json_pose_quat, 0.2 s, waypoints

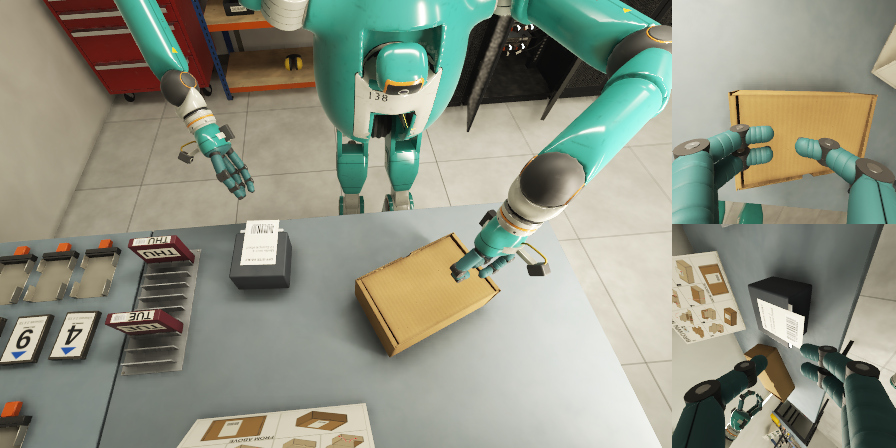R 351 -364 155, 62 41 -66, -74 2 -68, 35, tips 0 -27 145, 12 25 146, -12 26 146. L 573 81 143, 15 -20 -97, 37 -90 24, 20, tips 0 19 130, 12 -18 131, -12 -18 131. Base. Camera 804 -164 717, -53 0 -85, 5 100 -3
{"right": {"position": [0.351, -0.364, 0.155], "rotation": [0.395, -0.691, 0.596, -0.111], "gripper": 0.035, "thumb": [0.000, -0.027, 0.145], "index": [0.012, 0.025, 0.146], "middle": [-0.012, 0.026, 0.146]}, "left": {"position": [0.573, 0.081, 0.143], "rotation": [0.112, 0.973, 0.194, 0.056], "gripper": 0.020, "thumb": [0.000, 0.019, 0.130], "index": [0.012, -0.018, 0.131], "middle": [-0.012, -0.018, 0.131]}, "base": [0.000, 0.000, 0.000]}

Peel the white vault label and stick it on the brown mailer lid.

{"right": {"position": [0.356, -0.361, 0.140], "gripper": 0.036, "index": [0.012, 0.026, 0.146]}, "left": {"index": [0.012, -0.017, 0.131]}}
